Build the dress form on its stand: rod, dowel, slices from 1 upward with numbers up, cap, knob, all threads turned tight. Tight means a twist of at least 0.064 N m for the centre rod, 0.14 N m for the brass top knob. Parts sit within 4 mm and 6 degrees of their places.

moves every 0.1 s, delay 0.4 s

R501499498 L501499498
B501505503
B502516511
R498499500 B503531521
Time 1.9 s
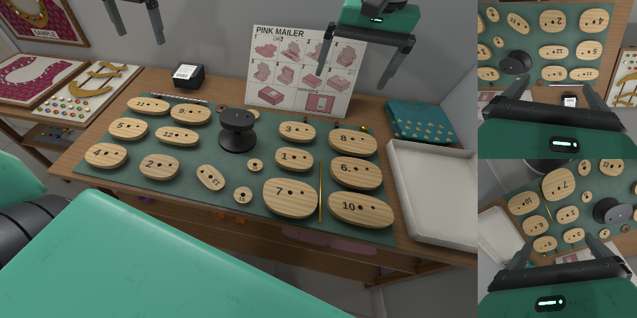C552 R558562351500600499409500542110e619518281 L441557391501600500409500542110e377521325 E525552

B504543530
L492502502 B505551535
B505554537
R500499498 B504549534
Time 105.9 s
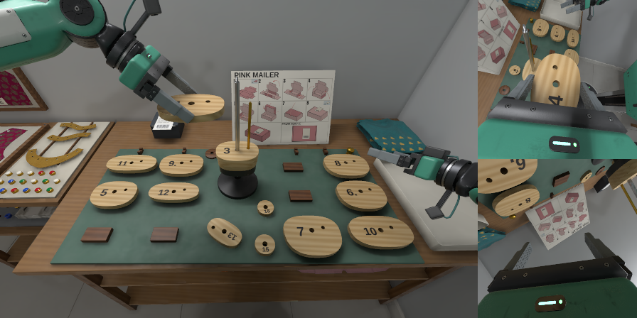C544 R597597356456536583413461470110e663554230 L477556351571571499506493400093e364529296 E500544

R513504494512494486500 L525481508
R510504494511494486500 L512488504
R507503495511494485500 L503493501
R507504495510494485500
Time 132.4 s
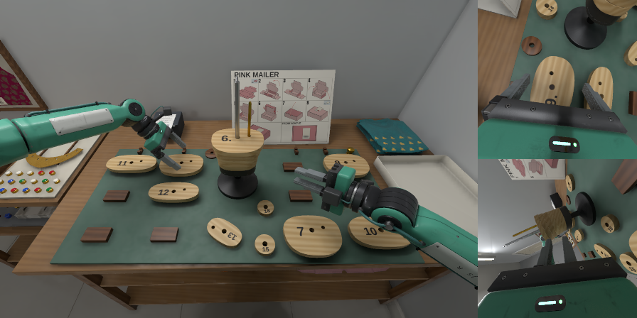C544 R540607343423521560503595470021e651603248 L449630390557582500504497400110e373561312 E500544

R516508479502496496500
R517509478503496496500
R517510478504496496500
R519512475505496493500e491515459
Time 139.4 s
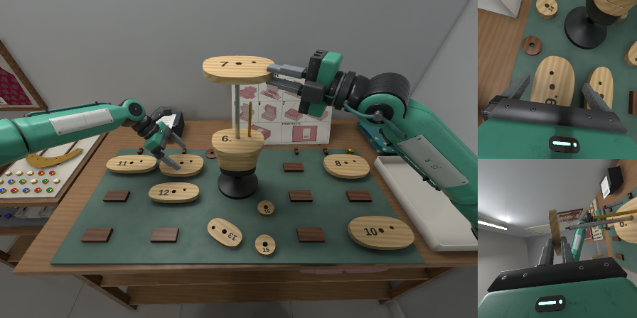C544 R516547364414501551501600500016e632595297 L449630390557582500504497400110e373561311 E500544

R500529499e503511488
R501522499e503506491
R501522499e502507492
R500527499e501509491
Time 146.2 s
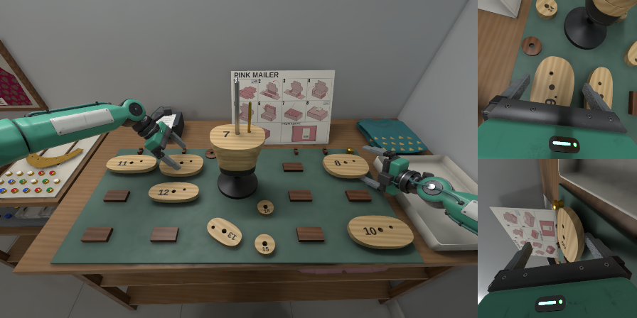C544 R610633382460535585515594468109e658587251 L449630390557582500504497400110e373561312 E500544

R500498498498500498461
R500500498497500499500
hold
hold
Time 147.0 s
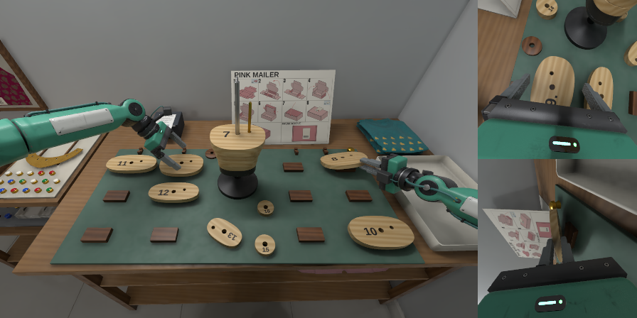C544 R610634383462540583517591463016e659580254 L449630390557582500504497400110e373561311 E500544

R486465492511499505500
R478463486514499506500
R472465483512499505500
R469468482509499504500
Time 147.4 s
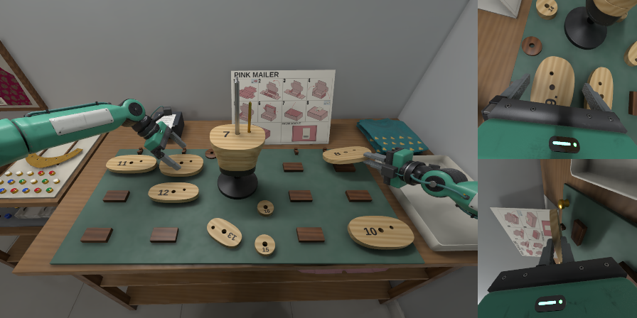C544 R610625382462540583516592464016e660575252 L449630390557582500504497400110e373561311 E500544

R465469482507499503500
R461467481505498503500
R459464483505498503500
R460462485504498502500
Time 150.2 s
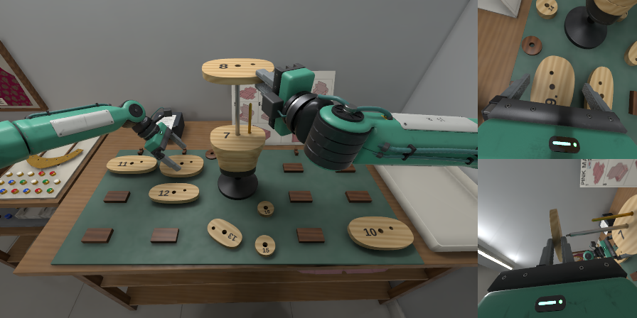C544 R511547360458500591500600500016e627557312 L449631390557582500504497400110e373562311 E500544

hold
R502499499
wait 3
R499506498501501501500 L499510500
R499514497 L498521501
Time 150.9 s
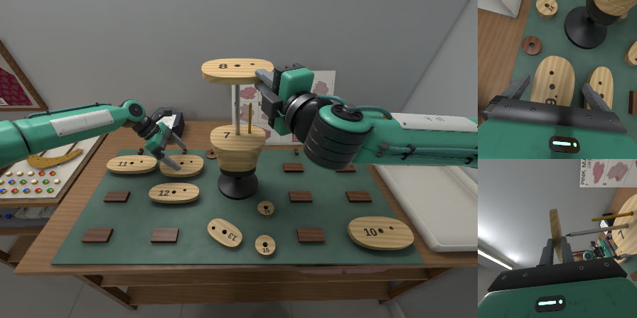C544 R511547360458500591500600500016e627557312 L449631390557582500504497400110e374562311 E500544

R499519498 L498524501
R500521499501500500500 L499520500
R500526499e502518498 L500511499
R500531498e500520498 L501503499500499500460
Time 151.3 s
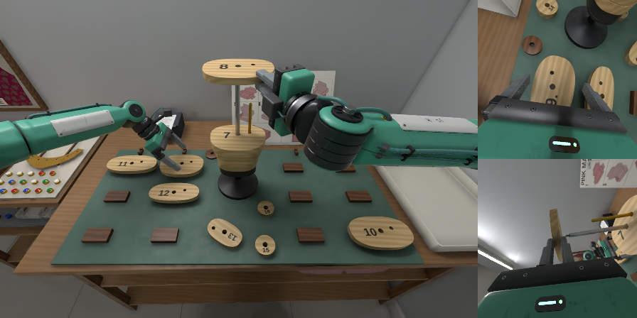C544 R511548360458500591500600500016e626558312 L449632390557582500504497400110e374563312 E500544

R500528498e501519497 L500499499500499500460e501500502
R501521499 L500499499500500500460e502498501
R501519500 L500499499501500500490
R500525499 L500499499500500500490
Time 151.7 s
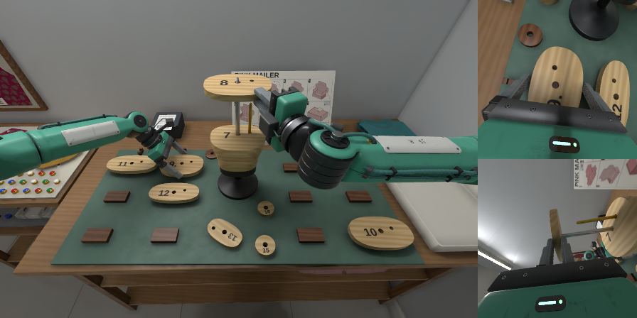C544 R511559360458499591499600501016e626565312 L449641390557582500504497400110e375568312 E500544

R500530499 L500499499500500500490
R501533500
R501526499499500500500e500512497
R501517498497500499500e501503499
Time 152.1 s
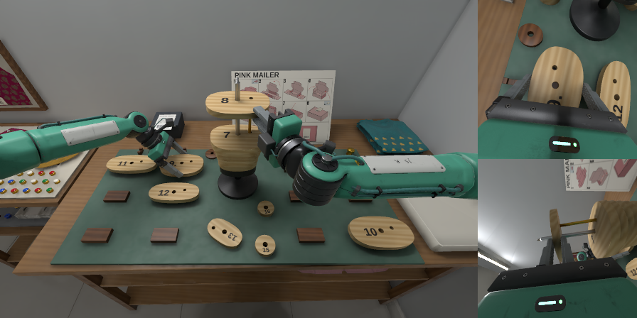C544 R511570360458499591500600501016e627572310 L449641391557582500504498400103e375567312 E500544

R500513499496500498500
R500511499496500498500
R500506499497500499500
R500501499499500500510
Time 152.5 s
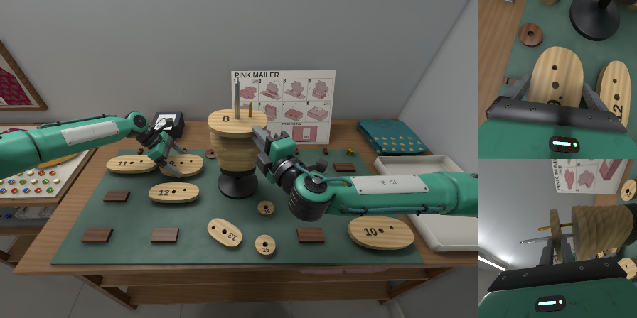C544 R511582360458500591499600500016e627580309 L449641391557582500504497400103e375567312 E500544

R500499499500500500505
hold
R501501499
hold
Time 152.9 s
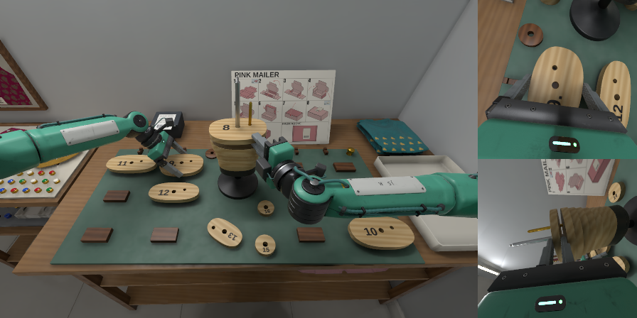C544 R511588360458506591502600494016e627581308 L449641391557582500504497400103e375567312 E500544

hold
R504499493
R506499486
R508500484501499499500
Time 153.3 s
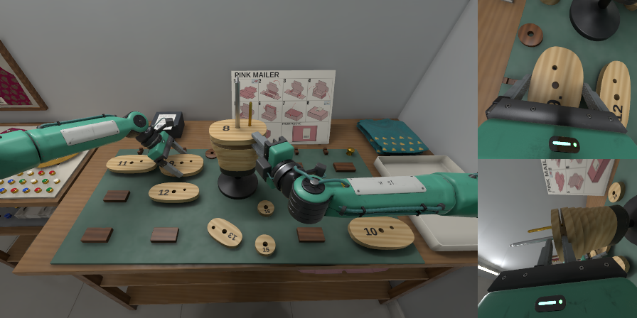C544 R511587360458506591502600494020e627581309 L449641391557582500504497400103e375567312 E500544

R508501488502497497500
R509503492504493493500
R511506495506490490500
R514506495508489489500
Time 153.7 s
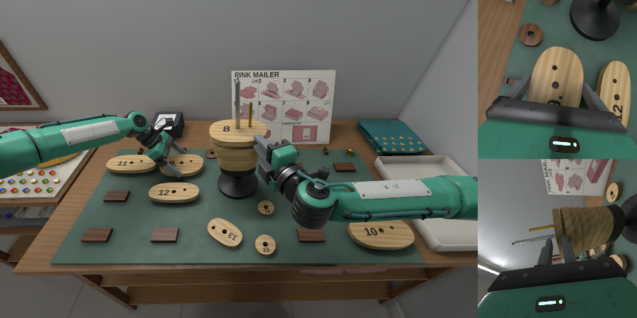C544 R513587356458506591502600494021e628581307 L449641391557582500504497400103e375567312 E500544

R516507495508488488500e528482472
R517507495507487487500
R518507494506487486500
R520507493506488486500
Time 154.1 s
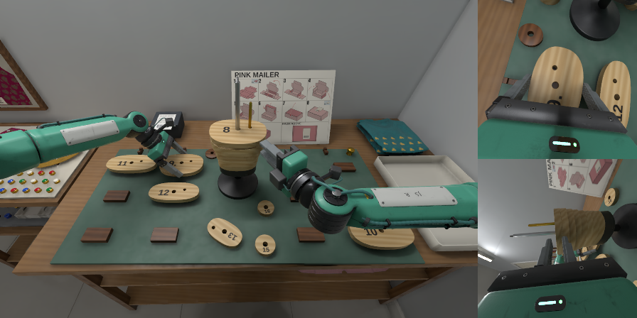C544 R517590353449505586514599502021e636578300 L449641391557582500504497400103e375567312 E500544

R521506492506488487500 L500497499
R522506492506487487500 L500486499
R523507491505487486500 L501473499
R524507490505487486500 L505461500
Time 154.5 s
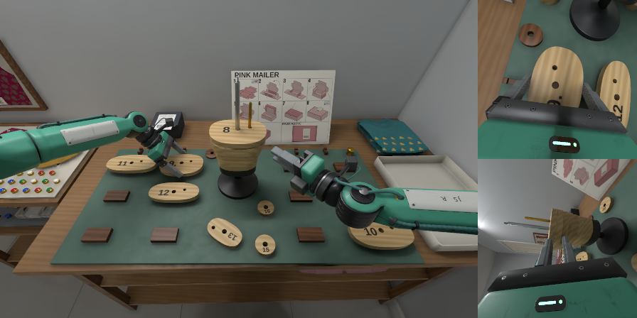C544 R525593351434509575532593517021e647571287 L449641391557582500504497400103e375567312 E500544

R525508490505487487500 L509452502499499500500e503477505
R527509490505487487500 L514449502e507474506
R528510489505486487540 L517449502e508477506
R529510488506486488540 L518449504e511479508
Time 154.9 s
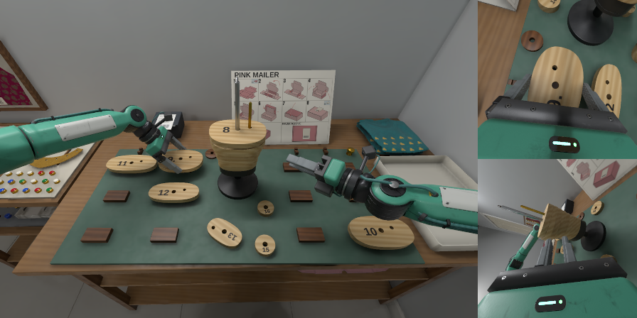C544 R535596348424517562545583532021e655565272 L449633391557582500504497400103e374564312 E500544

R530511487506486488540 L519450503500499500500e512480508
R530511486506485488540 L521450503e514478508
R531512486507485489540 L521452502e516479509
R532514486507486490525 L523452502499500500500e518478508
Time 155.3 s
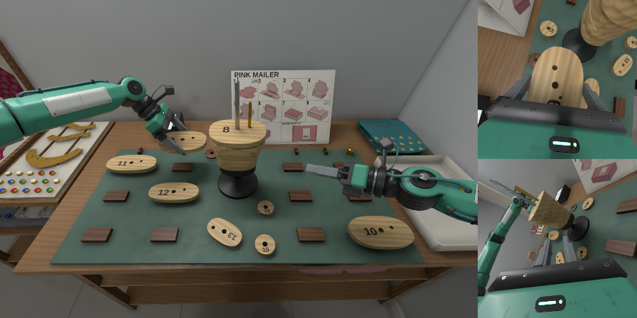C544 R547601344417528548552570549035e660561259 L455611392557582500505496400103e375553313 E500544

R533515486507486490500 L524453501e520479509
R533515486508485490500 L526453500e521479508
R533516485509485491500 L526453499500499499500e522478508
R532517485509486491500 L527455498
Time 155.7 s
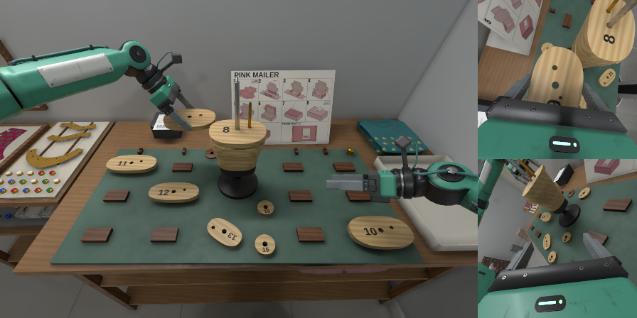C544 R561607338414539532550555567110e662561249 L465590394557582500506496400103e380544316 E500544

R531516485510486491500 L527455497
R531516486510486491500 L527455497500500500500
R530517487510486491500 L527458497499500500500
R528518488510486491500 L522466497e525483504
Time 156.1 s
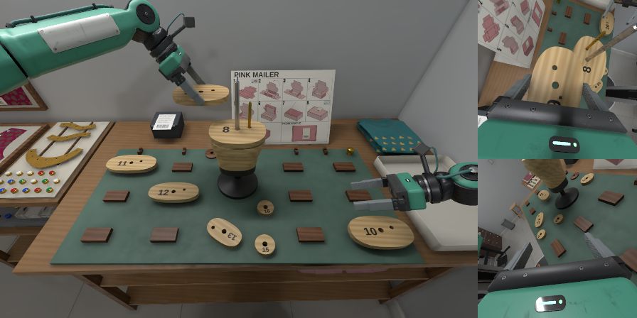C544 R576614331414548518539539583110e663560242 L476569394557582500507495400103e389533319 E500544

R525518489510487491500 L515476497
R520517490510487490500 L507485498
R516516492510487490500 L503492498
R510513495508490491500 L500496499
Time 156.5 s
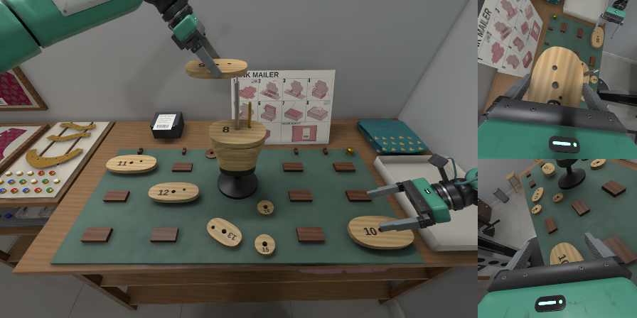C544 R590622326418557508524521595110e663560238 L489551393557582499507494400103e399525321 E500544

R505509497505493493500
R502504498503496496500
R500501499501498498500
R499500499
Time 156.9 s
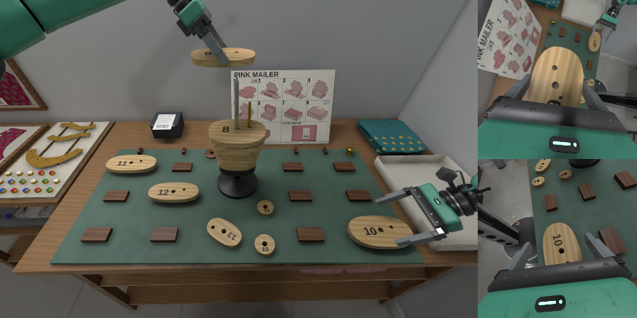C544 R599629322426567502506504600110e663560236 L492545393557582499507494400103e404521322 E500544

hold
hold
hold
hold
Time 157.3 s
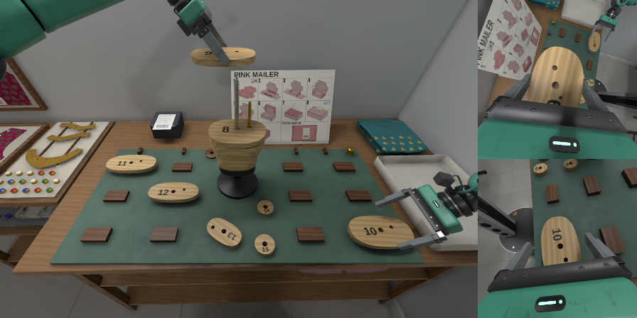C544 R600631322429571500501500600110e663560237 L492545393557582499507494400103e404521322 E500544

R498499499 L497499498
hold
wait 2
R499509499 L505500484
R498519500501499500500 L511500469
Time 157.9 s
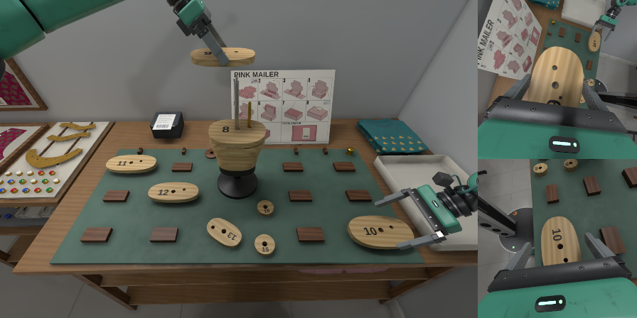C544 R600632322429571500501500600110e663560237 L492545393557582499507494400103e404521322 E500544

R498522500 L515499459e486492491
R499520499 L516500457e487491490
R500512499 L512505466e492496494
R499503500500500500460 L506509480
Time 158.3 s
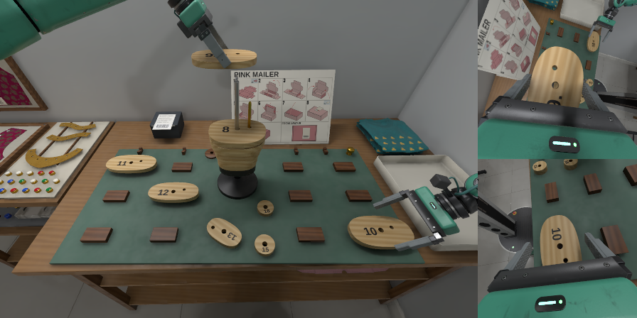C544 R600635322429571500501500600110e663560238 L494546388557582499507494400103e403520321 E500544

R498499500500500500460 L502515491
R499498499500500499460 L499521497
R499498499500500499490 L499528499
R499499499500500500490 L499533498
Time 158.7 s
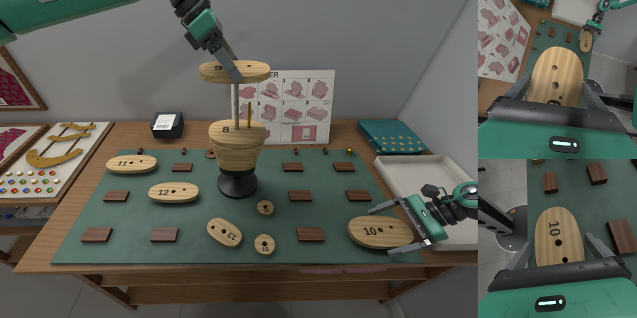C544 R600642322429570500500500600110e662561242 L500547373557582500507494400103e396517317 E500544

R499499499500500500490 L499528499e498511504
L499521499e499508503
L499523498e499509503
L498530498
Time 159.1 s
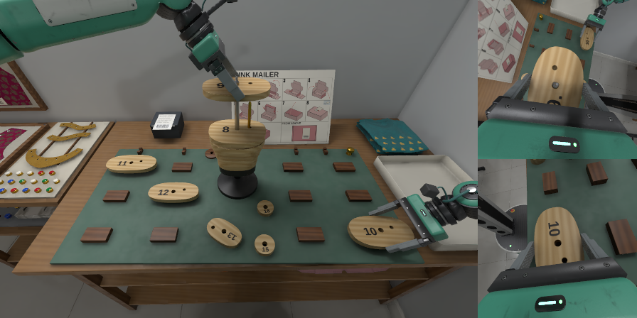C544 R599642322429571500500500600093e663561242 L501558372557582499507494400103e394521317 E500544

L498534498
L499535498
L499527498
L499516498500500500510
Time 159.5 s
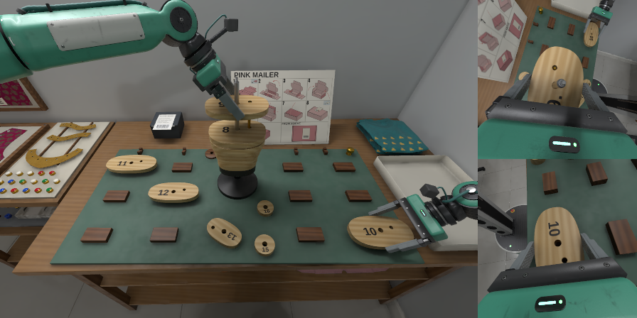C544 R599642322429571500500500600093e662561242 L501570372557582499507494400103e393526319 E500544

L499506498
hold
hold
hold
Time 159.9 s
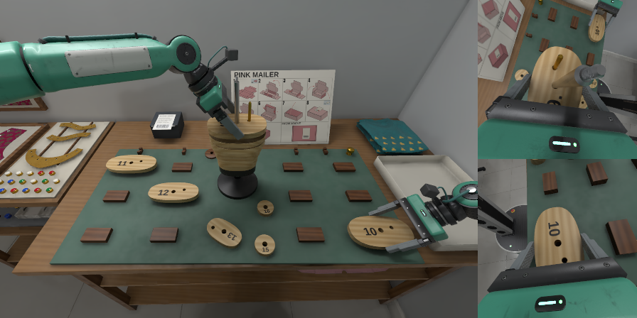C544 R599642322429571500500500600093e663561241 L501584372557582499507494400103e392532320 E500544

hold
hold
hold
hold
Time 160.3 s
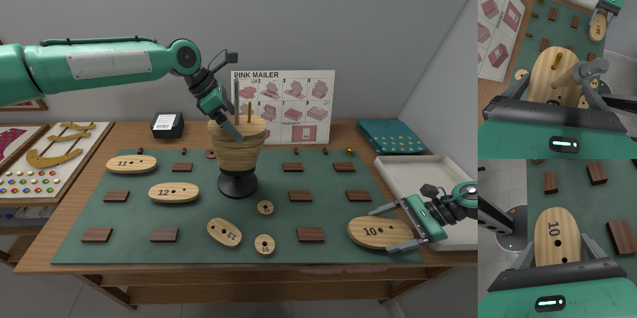C544 R599642322429571500500500600093e663561242 L501584372558582500507495400109e392533321 E500544

hold
R500499500
hold
R499499500
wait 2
R499488499 L496492500
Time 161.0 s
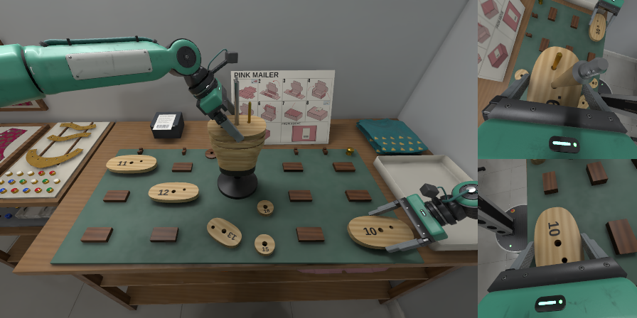C544 R600642322429571500500500600093e663562242 L501584372558582500507495400109e392533321 E500544

R498478500 L492483501e499492497
R491476502 L479480502e491493493
R483475504 L465484504e481500489
R473469509 L454489508500501499500e476506487
R466464512 L449494510499502499500e477509487
R463462513500500501500 L449501511e479511488
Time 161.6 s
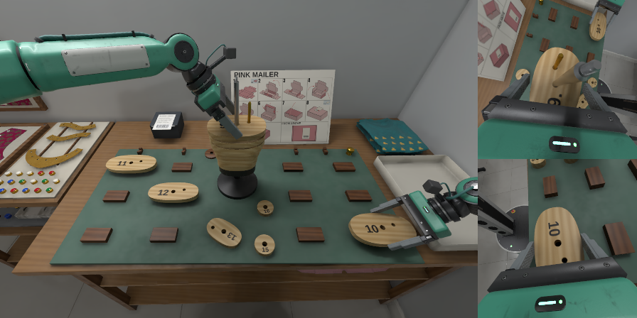C544 R599639322429571500500500600093e662561240 L500582372557582500507495400110e391531319 E500544

R464462512 L451507510499502500500e481512489
R464461511 L452513509499502500500
R463461511 L453519509499502500500
R463462511 L455523509
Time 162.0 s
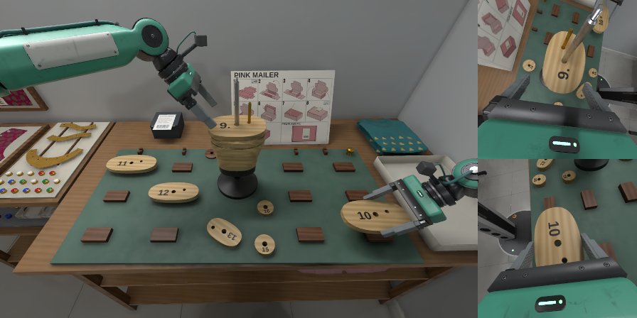C544 R589625327430571500500500600093e662561244 L481576376558581498506494400110e381533314 E500544

R463463512 L457526508499501499491
R463463511 L458528507e490516494
R462462511 L458529507e491512493
R462462510e486487537 L459530506501500501500
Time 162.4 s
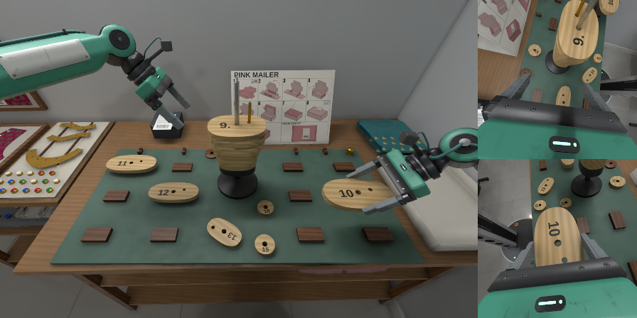C544 R573608332429571500500500600093e661560254 L460582381558581495503492400110e372539308 E500544

R463462510e485486536 L460531505
R463462510e482483536 L460531506501500500500
R462464510 L460532506502500500500
R462463511 L461533506502499501500
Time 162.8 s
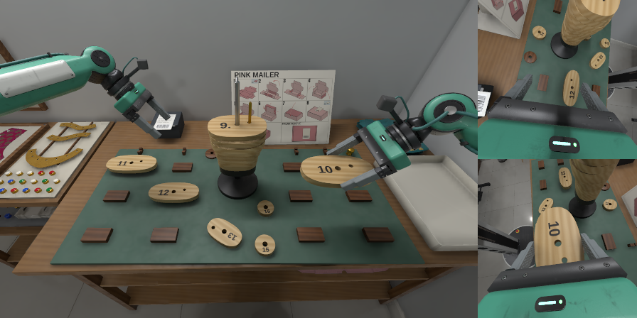C544 R557592338429571500500500600093e657557268 L441595385559581494502491400101e367546304 E500544

R462463511 L462532506
R463464511 L464533505502499501500
R463464512 L467532505
R463464513500501501500e469478530 L473525504502499501500e503511505
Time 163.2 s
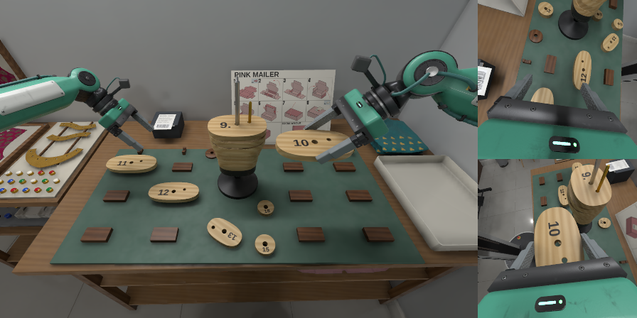C544 R540576343430571500500500600093e650549284 L423609388559581495502493400101e363553301 E500544

R465467513e469478526 L482517503e504506504
R472473510e474483520 L490509501
R481480507 L496504500501500501500
R490487504
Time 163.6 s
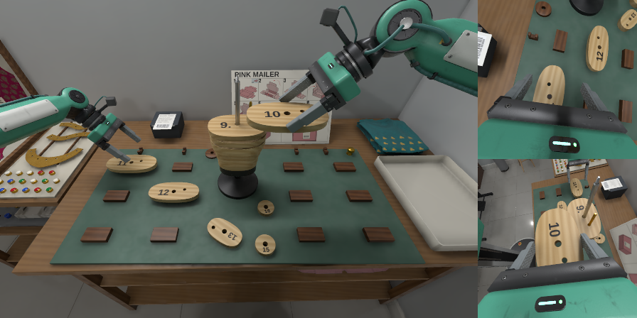C544 R523560349430571500500500600093e638541299 L407624390558582498503495400101e363561301 E500544

R496494501
R499497500
hold
hold
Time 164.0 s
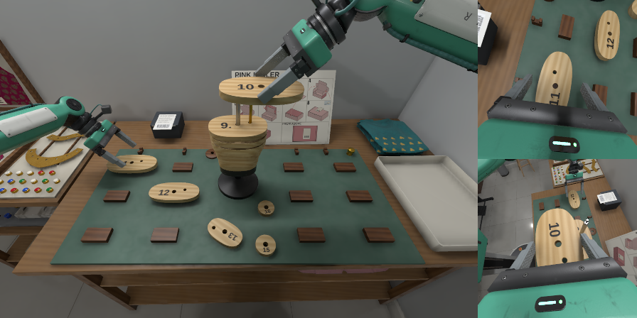C544 R510548354429571501501500600093e627533307 L402630392557582500504497400101e364563301 E500544

hold
hold
hold
R503500498 L502498499
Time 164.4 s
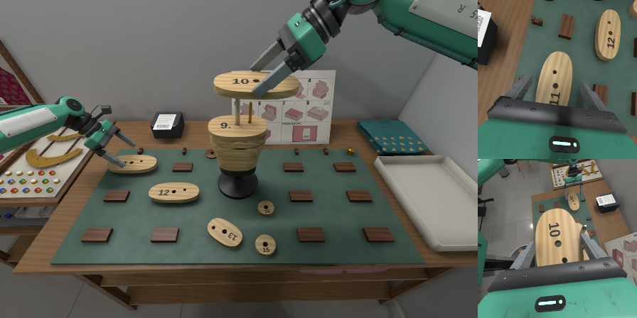C544 R509547355429571501501500600093e625532308 L402630392557582500504497400101e363563301 E500544

R503500497 L503498499
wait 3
R494498511 L500510499
R487498524 L499521500
R481498533499500501500 L499525500
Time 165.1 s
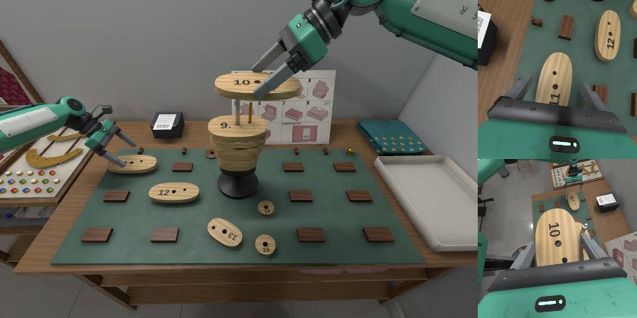C544 R509547355429570501501500600093e626532308 L402630392557582500504497400101e363563301 E500544

R480499535 L500522500
R486502525 L501512499
R493507513500500500500 L501502498500499500460
R498513504e495505504 L501497498500499500460
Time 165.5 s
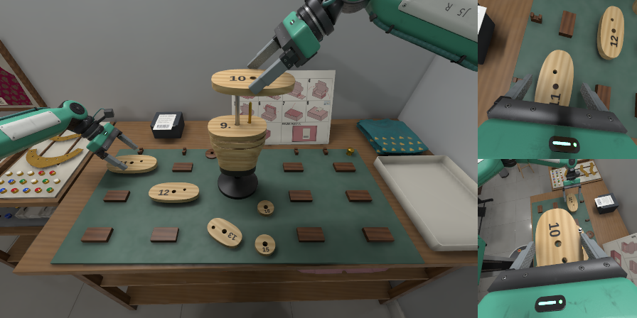C544 R506547360429570501501500600093e621532312 L402634392557582500504497400101e364565302 E500544

R501519500 L501497499501500500460
R502526499 L501498499501500500490
R502532500 L501498499500500500490
R501528499 L501498499500500500490
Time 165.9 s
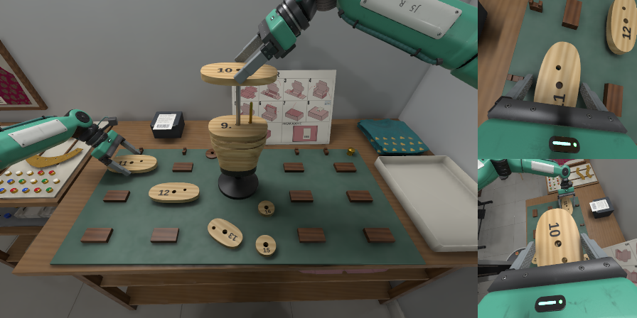C544 R500549371429570499500501600093e612533318 L402641392557582500504497400088e366568302 E500544

R501521499
R501520498
R501523498
R501527499
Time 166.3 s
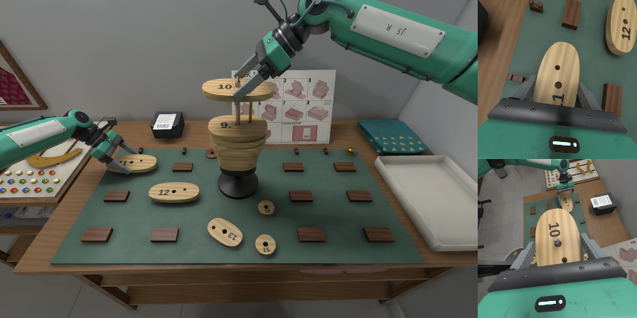C544 R500560372429570499501501600093e613538319 L402641392557582500504497400083e365568302 E500544

R502528500e502514501
R502522499e501511501
R501514499500500500517e500508501
R501507499e499504501
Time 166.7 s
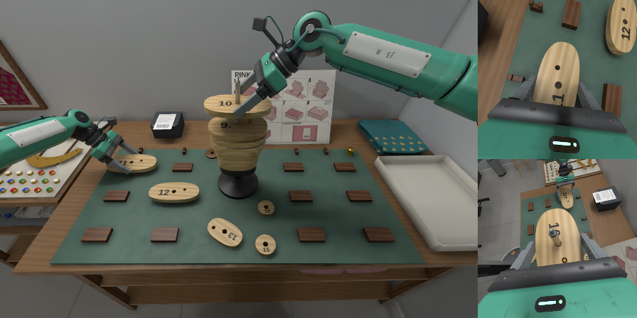C544 R499571372429570499500501600093e615543319 L402641392557582501504498400083e365568302 E500544

hold
hold
hold
hold
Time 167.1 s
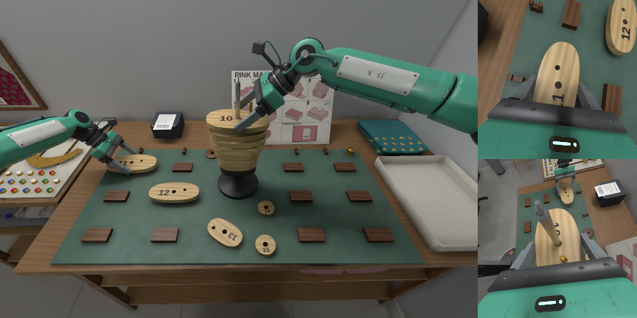C544 R499581372429570499500502600097e615548319 L402641392557582500504498400083e365568302 E500544

R502489499 L501488499
R507480500500501500500 L502478499
R522480501500503501500 L509475500e502489505
R537486503499505501500 L517476501499500500500e505488506
R549491505497506502500 L527470503e506488507
